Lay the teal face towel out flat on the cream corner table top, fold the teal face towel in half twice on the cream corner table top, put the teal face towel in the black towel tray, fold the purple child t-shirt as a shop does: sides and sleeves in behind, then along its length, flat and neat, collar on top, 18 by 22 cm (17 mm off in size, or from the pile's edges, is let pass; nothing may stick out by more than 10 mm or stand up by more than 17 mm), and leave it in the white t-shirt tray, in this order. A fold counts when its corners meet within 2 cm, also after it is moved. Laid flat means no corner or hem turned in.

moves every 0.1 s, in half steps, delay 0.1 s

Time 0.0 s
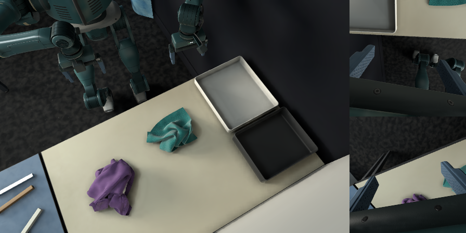C566 R416701381500600500595500531110e341656378 L509706402500600501405500469110e525661475

hold
B504500501
B513501505
B525502510
B537503514
B547503517
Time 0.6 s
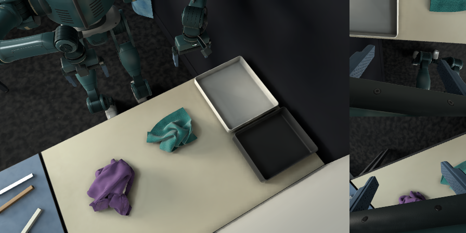C566 R421700375500600500594500533110e345656372 L513706398500600500406500467110e527661472

B555504521
B559505523
B562506524
B562505523
B560505522
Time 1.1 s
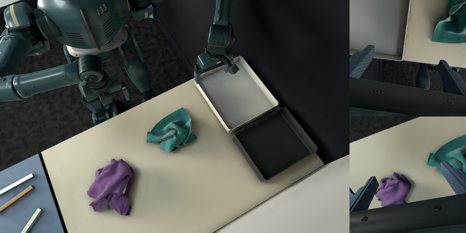C566 R442701348500600500591500541110e366656341 L533706379500600501409500459110e539661455

B555504521
B546504518
B537503515
B526502510
B515501506
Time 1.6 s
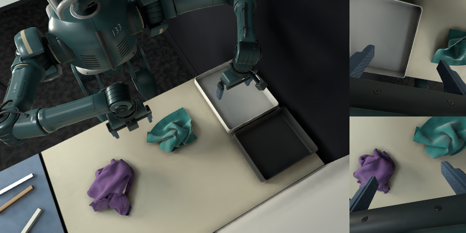C566 R462701327500600500588500547110e388656313 L550706365500600501412500453110e552661440

hold
hold
hold
hold
hold
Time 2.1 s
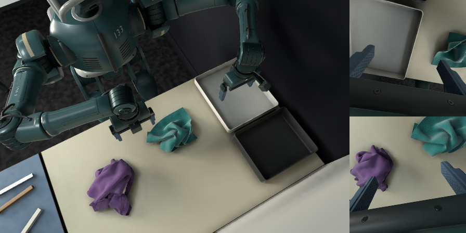C566 R464700326500600500588500548110e391656310 L552706364500600501412500452110e554661438

hold
R508502509500506500495
R516506521500514500487
R526510532500522500500
R532514540500528500491
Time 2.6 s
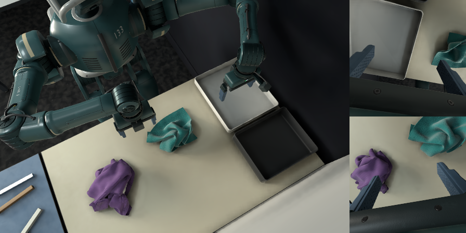C566 R466701329500600500591500541097e393656310 L552706364500600501412500452110e554661438

R535516542500532500500
R534518541500532500492
R532520540500532500500
R533524538500532500492
R532526537500530500500
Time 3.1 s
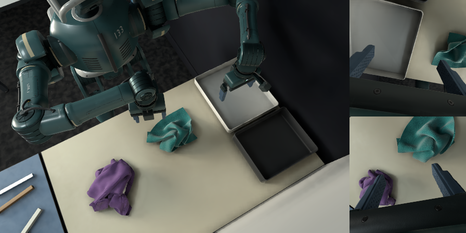C566 R475706340499600500599501512077e404655314 L552706364500600501412500452110e554661438

R532526537500530500494
R532526534500532497500
R530528533500532497494
R529530531500532500500
R529532531500532500495
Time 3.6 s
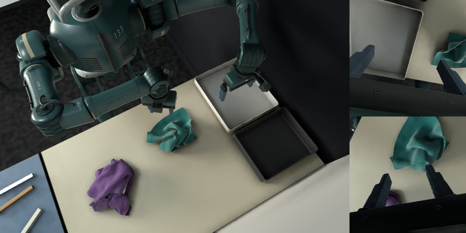C566 R484714350500600500598500482061e414657318 L552706364500600501412500452110e554661438

R530532530500530500500e532504521
R527532527500530500495
R528532526500532497500
R526536524501532498496
R526536524500530500500
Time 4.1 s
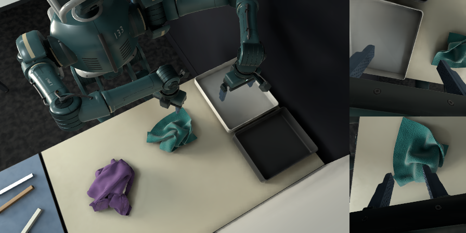C566 R492723357500600500588500453047e424659324 L552706364500600501412500452110e554662438

R525538523500530500496
R523540522500530500500
R525544520498532499497
R525548520498532499500
R523552519500530500497
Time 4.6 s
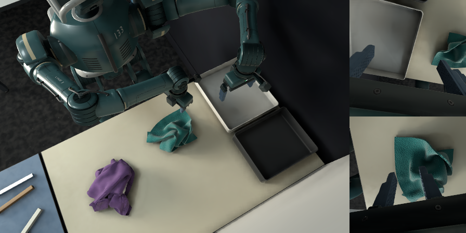C566 R499735364500600500570500429040e432664330 L552706364500600501412500452110e554661438

R523554516501530498500
R520552514501530498500
R515542513500524500500
R512530510498518499500
R506518505
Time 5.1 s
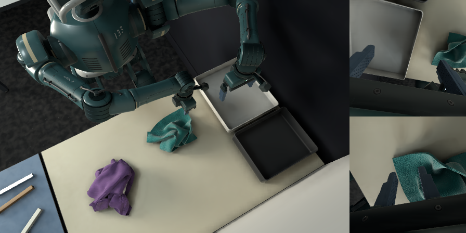C566 R504748368500600500549500413037e439672336 L552706364500600501412500452110e554661438

R502504501500502500500
hold
hold
R498512499
R497524500
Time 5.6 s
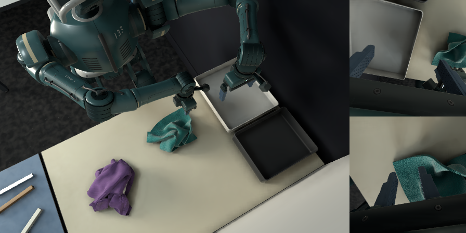C566 R505749368500600500547500412037e440673337 L552706364500600501412500452110e554662438

R497536500
R497544500
R496542499
R497530500
R499514502
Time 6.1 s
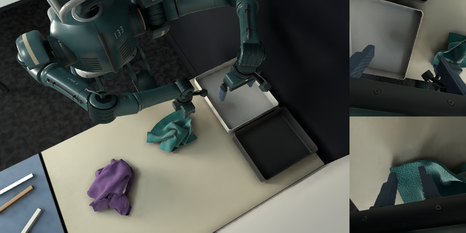C566 R504760368500600500547500412037e440679337 L552706364500600501412500452110e554662438

R499504502
R500500500500500500497
R500500500500500500496
hold
R500500500500500500503
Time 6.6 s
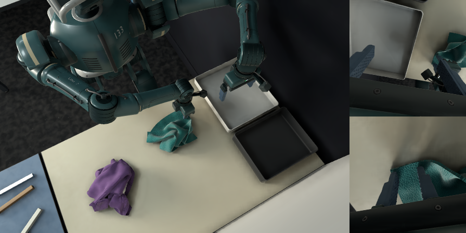C566 R504761368500600500547500412033e440680337 L552706364500600501412500452110e554662438

hold
hold
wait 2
R500504500
R500506500
R500506500
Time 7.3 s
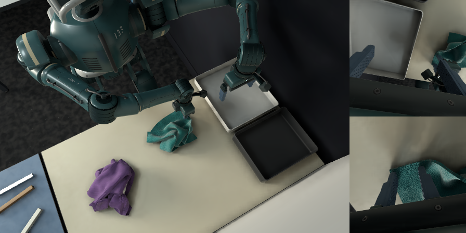C566 R504761368500600500547500412036e440680337 L552706364500600501412500452110e554662438

R500508500
hold
R500506500
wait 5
R500504500500500500493
R500506500
hold
hold
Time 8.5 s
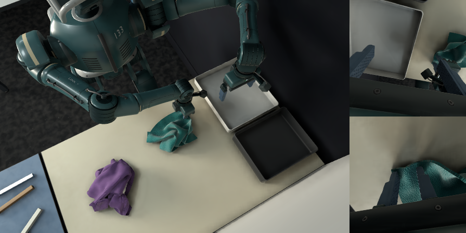C566 R504761368500600500547500412029e440680338 L552706364500600501412500452110e554662438

R500506500500500500495
hold
hold
hold
R497506500500498500494
hold
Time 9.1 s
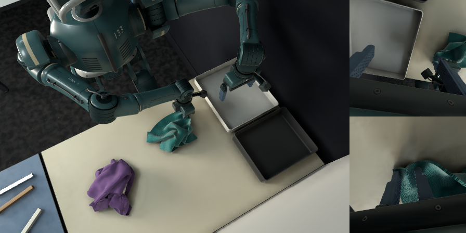C566 R504761368500600500547500412025e440680338 L552706364500600501412500452110e554662438

hold
R500506500502500501500
R500506500502500501495
hold
hold
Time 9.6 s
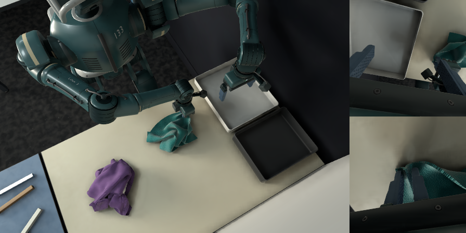C566 R504761368500600500547500412015e440680337 L552706364500600501412500452110e554662438

hold
R499506502500500500495
hold
hold
hold
R498506499500500500497
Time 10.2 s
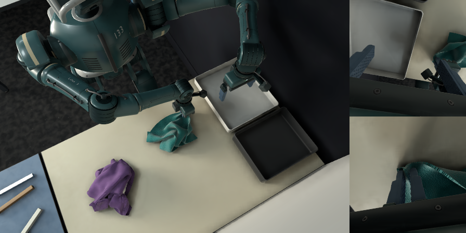C566 R504761368500600500547500412010e440680337 L552706364500600501412500452110e554662438

hold
hold
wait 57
R497504503 L497502497500506500495
R495498506e500506497 L494504495500514500486
R492492509502498501500e495504493 L491508492500524500500e501500493
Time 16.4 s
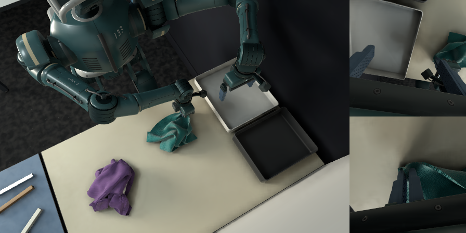C566 R504761368501600500547499412006e440680337 L551706364500600501411500454109e554662438

R490484510502496501500 L488508490500530500488
R488482511 L486510489500530500500
R488484511500496500500 L485514490500530500492
R488484511500496500500 L485512490500532500500
R487486510499496502500 L483512489500532500494
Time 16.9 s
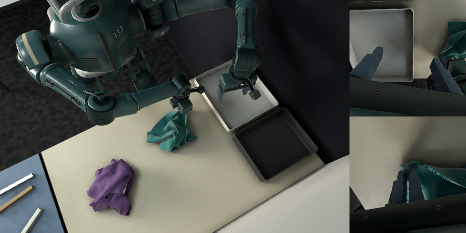C566 R501757371500600500550500413006e439678336 L548709361500600501402500479080e554662435

R488486508500494503500 L482514488500532500500
R489488507502494501500 L483514489500530500494
R486492507500496500500 L482514490500530500500
R486494507500496500500 L480516489499530502494e499498492
R485494506500494500500 L479516488499532502500
